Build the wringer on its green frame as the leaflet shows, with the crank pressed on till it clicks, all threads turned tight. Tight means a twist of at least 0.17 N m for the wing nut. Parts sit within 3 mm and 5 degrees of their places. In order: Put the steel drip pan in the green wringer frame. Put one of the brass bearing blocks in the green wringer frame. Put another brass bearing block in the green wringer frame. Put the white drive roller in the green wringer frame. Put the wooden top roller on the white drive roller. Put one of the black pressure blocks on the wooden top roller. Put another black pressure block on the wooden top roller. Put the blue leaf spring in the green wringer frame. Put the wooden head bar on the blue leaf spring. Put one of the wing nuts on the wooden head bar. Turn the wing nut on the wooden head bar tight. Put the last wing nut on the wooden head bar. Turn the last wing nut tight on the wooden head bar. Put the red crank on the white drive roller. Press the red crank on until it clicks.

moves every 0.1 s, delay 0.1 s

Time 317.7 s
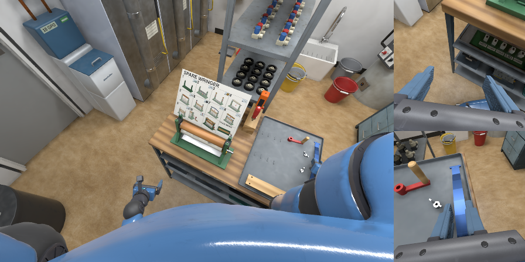C559 R664715327536563568588500453022e572650261 L440718301502574567599507489094e454641191

R500497499
R500488499
R500476500
R500464500
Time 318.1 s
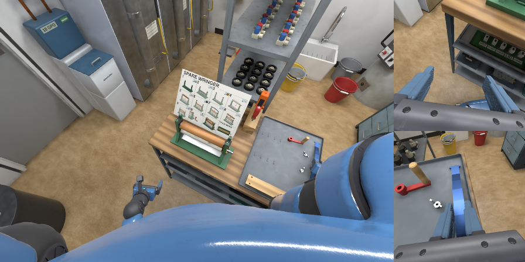C559 R664713327536563568588500453022e571650261 L440718301502574567599507489094e454641191

R497455501
R487454503501498500500
R475458506501496499500
R463467509501492499500
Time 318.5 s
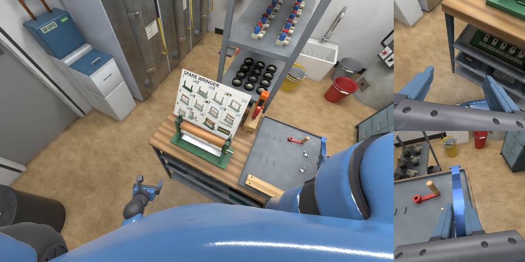C559 R660693328535563569589500455022e564652258 L440718301502574567599507489094e454641191

R456475511501488500500
R454481511500484500500
R454484511500482500500
R455486511501481500500
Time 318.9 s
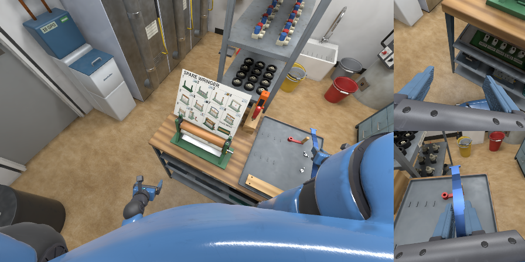C559 R641682332521563574596499473022e556653255 L440718301502574567599507489094e454641191

R455487510501481500500
R454487510501481500500
R454487509501481500500
R454487509501482500500
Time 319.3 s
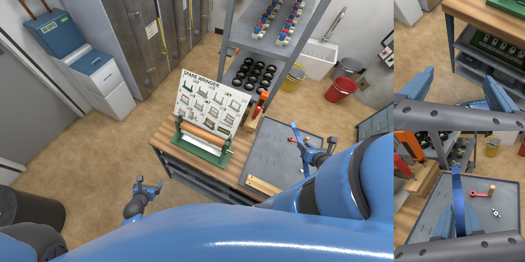C559 R623677336503563578600499497022e552653254 L440718301502574567599507489094e454641191

R454488509500482500500
R454489508500481500500
R454489507501481500500
R454489507501481500500
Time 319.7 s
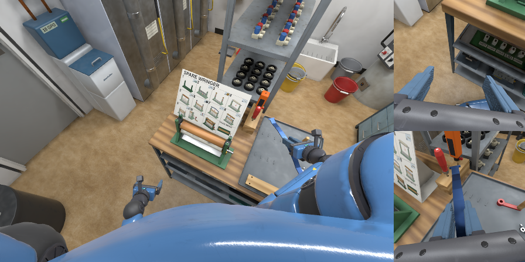C559 R601671340479563575596499528022e549653252 L440718301502574567599507489094e454641191

R454489507500481500500
R453490506500482500500
R453490506501482501500
R454490506501481501500
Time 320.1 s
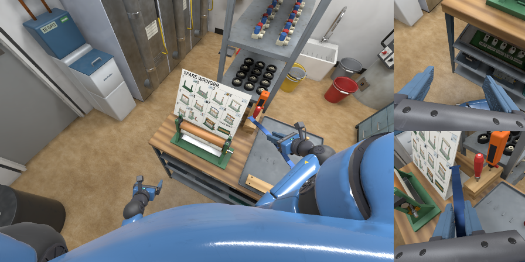C559 R580667343460563566585499553022e549653251 L440718301502574567599507489094e454641191

R455490506500481500500
R454490506500482500500
R454490506500482501500
R453489506500482501500
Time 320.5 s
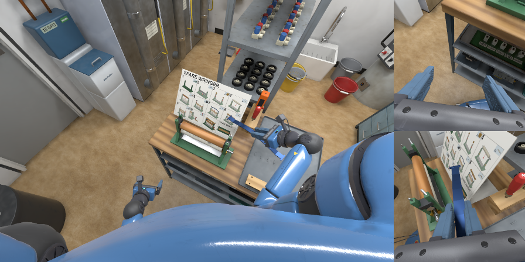C559 R563663345445564554569499572022e550653252 L440718301502574567599507489094e454641191

R451488507500484501500
R449488507500488501500
R449488508501492501500
R450487509501495501500
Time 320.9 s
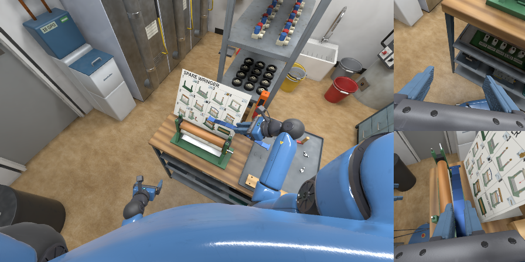C559 R541659347434564539551500586022e552653256 L440718301502574567599507489094e454641191

R450486510
R450487511
R451489510500500500500
R455495509
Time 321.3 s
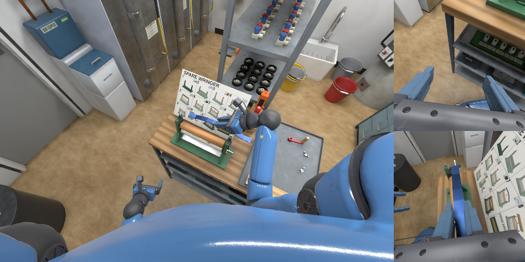C559 R517653352432564537547500588022e551653260 L440718301502574567599507489094e454641191

R463501508
R479509505
R493515502
R499510500
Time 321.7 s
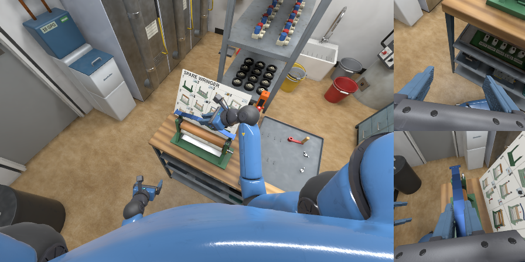C559 R504654354433564537547499588022e550653261 L440718301502574567599507489094e454641191

R500502500
hold
hold
hold
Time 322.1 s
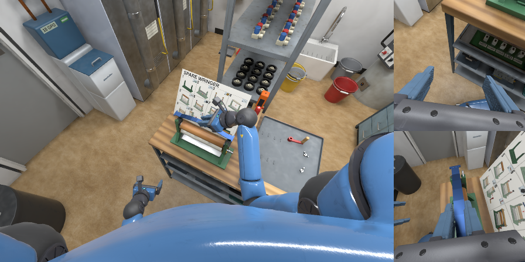C559 R503657354432564537547500588022e550653261 L440718301502574567599507489094e454641191

hold
hold
R500500500
hold
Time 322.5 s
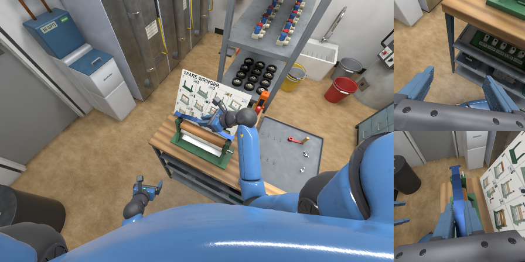C559 R503657355432564537547500588022e550653260 L440718301502574567599507489094e454641191

R500499500
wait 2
R501502500500500501500
R502507500500500502500
R502512500
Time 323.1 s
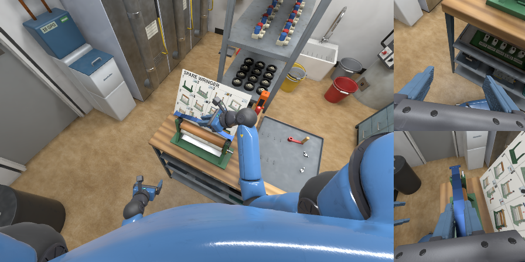C559 R504658355432563537547500588022e550653260 L440718301502574567599507489094e454641191

R501515500
R500514499
R500509499
R500506500
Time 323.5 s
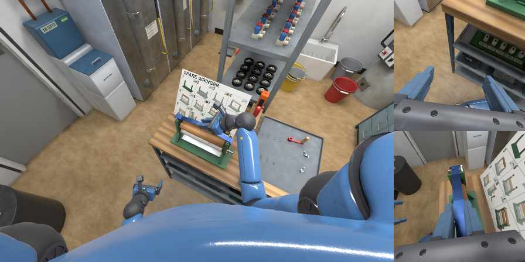C559 R504664355431562537547500588022e550653257 L440718301502574567599507489094e454641191

R500505500
R500504500
hold
hold
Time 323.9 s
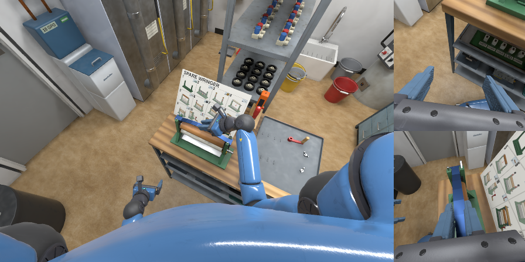C559 R504666355431563537548500588022e550653257 L440718301502574567599507489094e454641191

R500500499
R500504499
R500508500
R500510500
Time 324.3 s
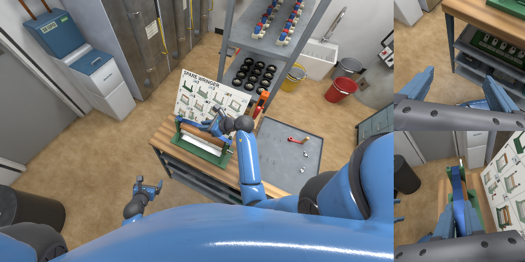C559 R504668355431562537547500588022e550653257 L440718301502574567599507489094e454641191

R500509500
hold
R501501499
hold
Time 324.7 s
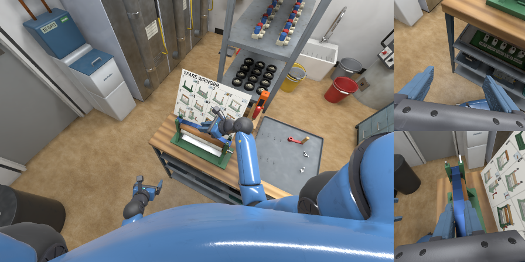C559 R504671355431562537547500588022e550653256 L440718301502574567599507489094e454641191

hold
R500501500500500500540
R500501500500500500540
R500501500500500500540
R500501500500500500540
R500501500500500500534
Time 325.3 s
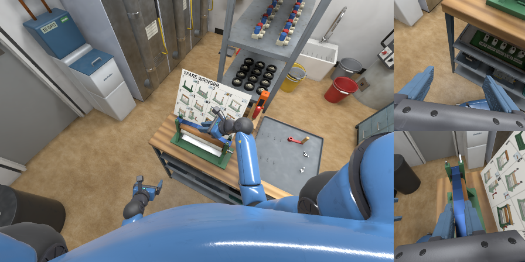C559 R504671355431562537547500588030e550653256 L440718301502574567599507489094e454641191

R500500500
hold
hold
R501498500
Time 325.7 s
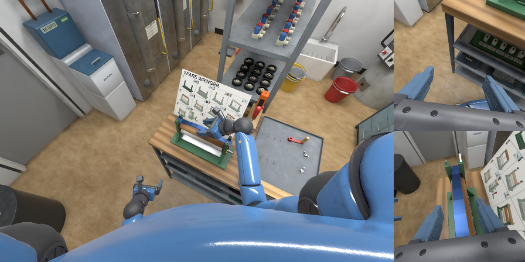C559 R504671355431562537547500588064e550653256 L440718301502574567599507489094e454641191

R502492499
R504485498
R507478496
R508473495
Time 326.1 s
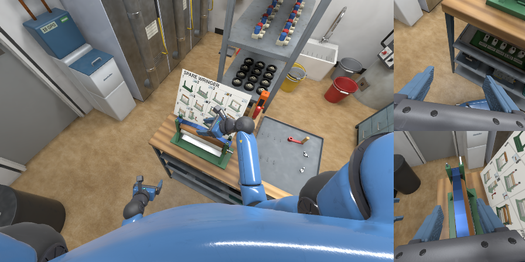C559 R505668354431562537547500588064e550653256 L440718301502574567599507489094e454641191

R508473496
R507478497
R503488498
hold
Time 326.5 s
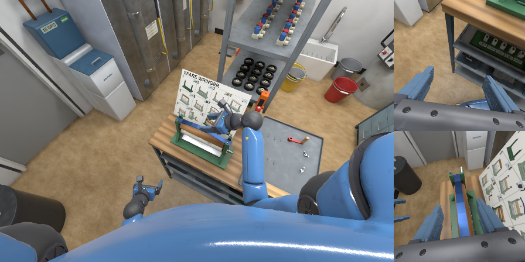C559 R508657353431562537548500588064e551653258 L440718301502574567599507489094e454641191

hold
hold
B497497498
B492491494
R502499499 B487485489
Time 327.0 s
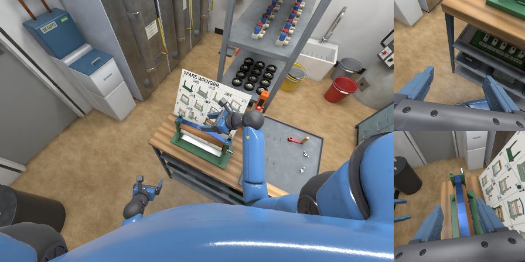C559 R509656352431563537547500588064e553653257 L440718301502574567599507489094e456641190

B482479485
B477475482
B473471479
B471468477
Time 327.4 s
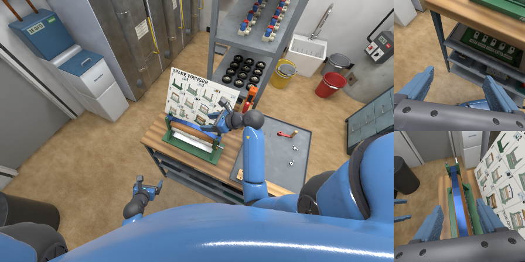C559 R509656352431562537547500588064e553653256 L440718301502574567599507489094e456641190

B470466476
B469466475
B469467475
B470469477
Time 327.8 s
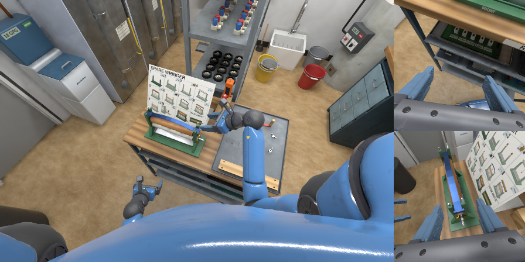C559 R509656352431562537547500588064e553653256 L440718301502574567599507489094e456641190

B473471479
B476474481
B481478484
B485483488
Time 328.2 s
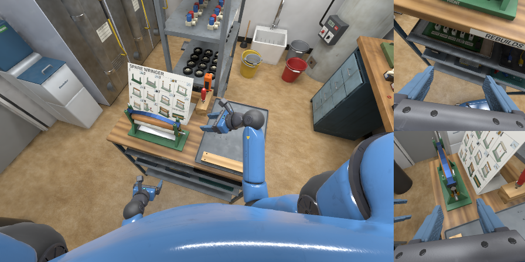C559 R508656353431562537547500588064e551653258 L439718302502574567599508489094e454641191

B491489492
B496496496
hold
hold
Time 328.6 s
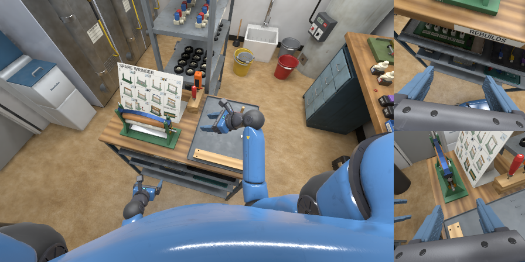C559 R508656352431562537547500588064e549653259 L439717302502574567599508489094e452641191

hold
hold
hold
R508507495 B500500500
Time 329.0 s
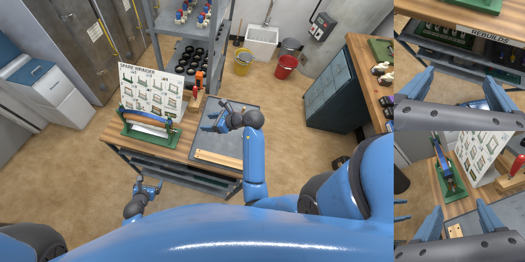C559 R509656352431563537547500588064e551653258 L440718301502574567599507489094e455641191

R513516491
R517525487500498499500
R521531484499496498500
R526536481499495498500
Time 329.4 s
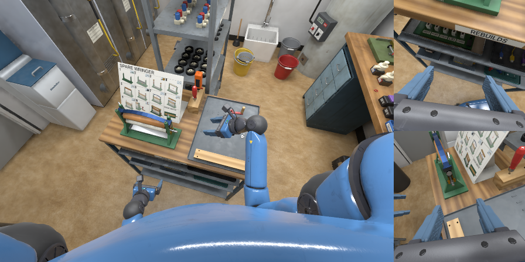C559 R515664348431563535545500589064e551653251 L440718301502574567599507489094e454641191

R529538480499494498500
R529538479499493497500
R528538479498493497500
R527538480498494497500
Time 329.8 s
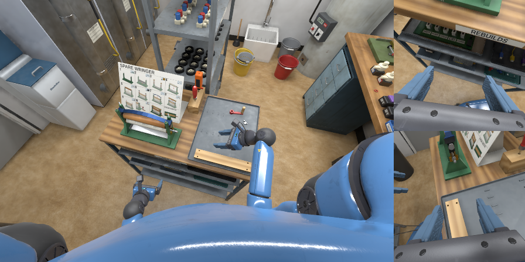C559 R527681339430566528537500593064e548653246 L440718301502574567599507489094e454641191

R525539481499494497500
R517541485499494497500
R509542491499495497500
R502535496
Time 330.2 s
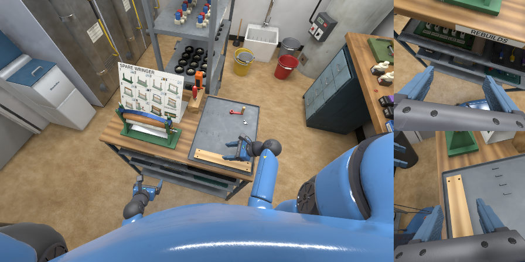C559 R536699332430568520528500596064e548653246 L440718301502574567599507489094e454641191

R498525499
R498513500500500499500
hold
hold
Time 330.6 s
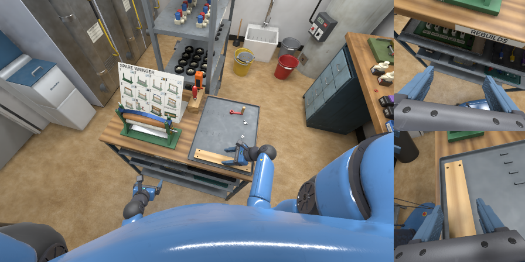C559 R536708331431569519527500596064e548653247 L440718301502574567599507489094e454641191

hold
R496504500
R493510499
R493513499
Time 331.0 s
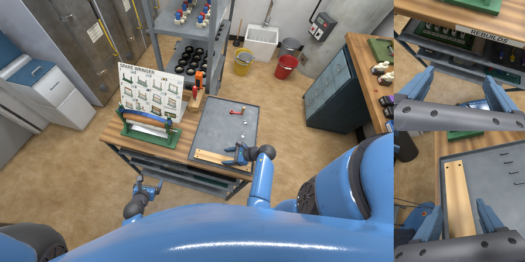C559 R535710331431570519527500596064e548653246 L440718301502574567599507489094e454641191

R495514501
R497511501
R498508501
R500504504
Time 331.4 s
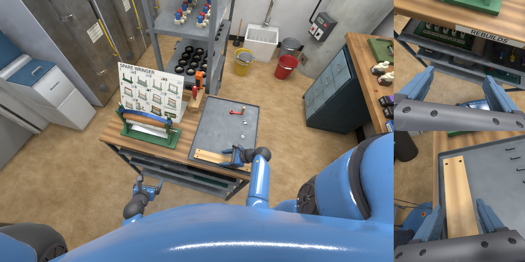C559 R533715331431569519527500596064e549653247 L440718301502574567599507489094e454641191

R501501505
hold
R500500501
hold
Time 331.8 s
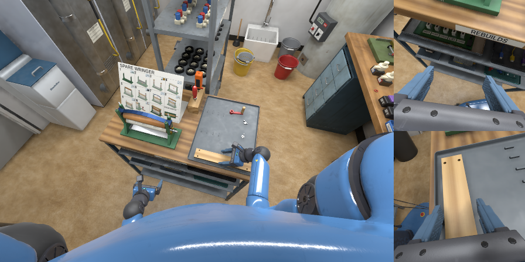C559 R533716332431569519527500596064e549653249 L440718301502574567599507489094e454641191

hold
R501503498
R501506496
R499507497
R498505499
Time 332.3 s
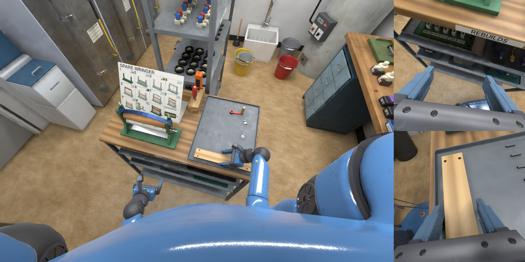C559 R533718332431570519527500596064e549653248 L440718301502574567599507489094e454641191

R499502500
R500501500
hold
hold
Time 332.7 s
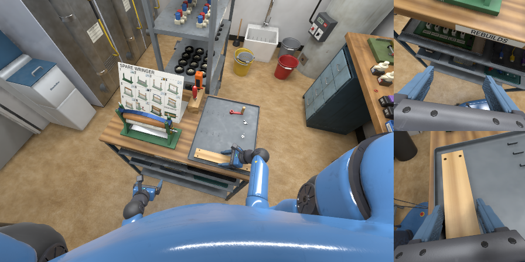C559 R533719332431570519527500596064e549653248 L440718301502574567599507489094e454641191

R500499500500500500460
R500499500500500500460
R500500500500500500460
R500500500500500500460
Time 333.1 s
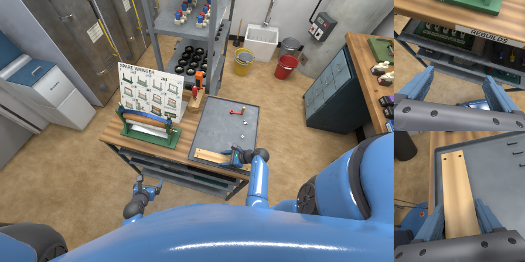C559 R533719332431570519527500596056e549653248 L440718301502574567599507489094e454641191

R500500500500500500490
R500500500500500500490
R500499500500500500490
R500490500
R500477500
R500465500
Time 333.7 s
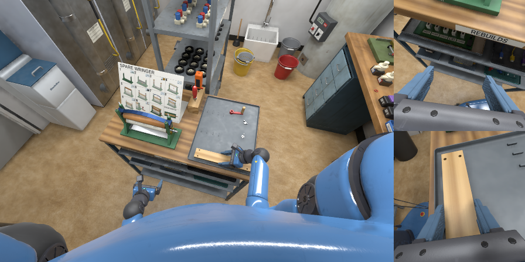C559 R533715331431570519527500596055e548653247 L440718301502574567599507489094e454641191

R498457500
R490453501
R481455503
R471460505501500501500
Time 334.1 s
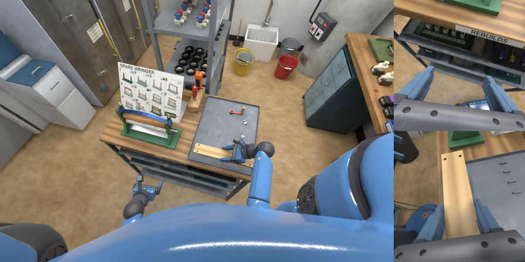C559 R531699332431570519527500596055e548653244 L440718301502574567599507489094e454641191

R463465506
R459469507
R457472508
R456473508501500502500
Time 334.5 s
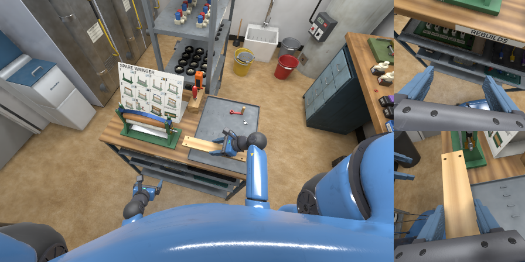C559 R516683334431570520527499596055e550652244 L440718301502574567599507489094e454641191

R456474509
R456475510
R455476512501500501500
R455478513
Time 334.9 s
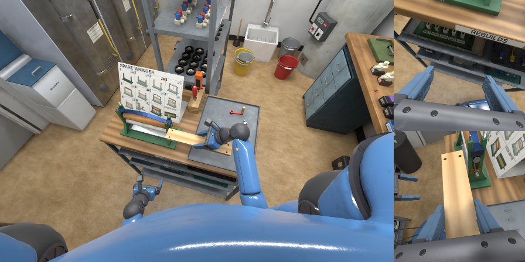C559 R494671339430569520527499596055e551653253 L440718301502574567599507489094e454641191

R454479515
R454480516
R455482518
R455485521500500500500
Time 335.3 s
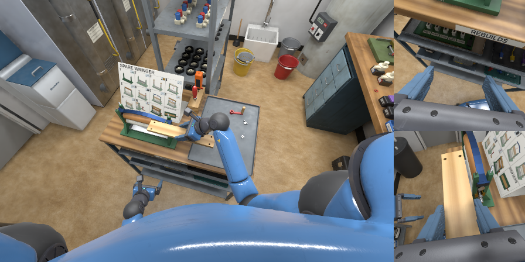C559 R476663344430569521527499596055e546652264 L440718301502574567599507489094e454641191

R456487524
R457488526499500500500
R457490528
R458492530500501500500
